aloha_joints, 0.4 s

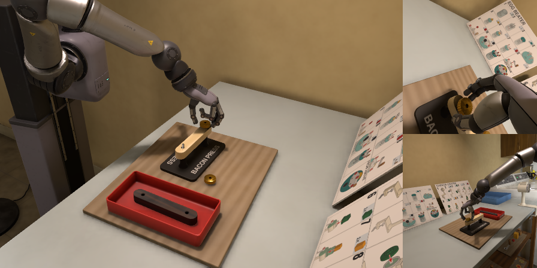R joints 162 29 16 117 -70 -28 48, 498 -146 93, -1 0 -100, 99 13 -1, 35, tips 13 16 104, 20 63 105, 5 63 105, -8 34 55. Torso joints 667. Base. Camera 682 -906 559, -21 81 -54, 97 26 3
[2.819, 0.511, 0.285, 2.040, -1.220, -0.482, 0.830, 0.43, 0.013, 0.016, 0.104, 0.020, 0.063, 0.105, 0.005, 0.063, 0.105, -0.008, 0.034, 0.055, 0.667, 0.000, 0.000, 0.000]

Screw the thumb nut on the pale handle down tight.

[2.374, 0.966, 0.811, 1.740, -0.785, -0.910, -0.663, 0.43, 0.013, 0.016, 0.104, 0.020, 0.063, 0.105, 0.005, 0.063, 0.105, -0.008, 0.034, 0.055, 0.666, 0.000, 0.000, 0.000]
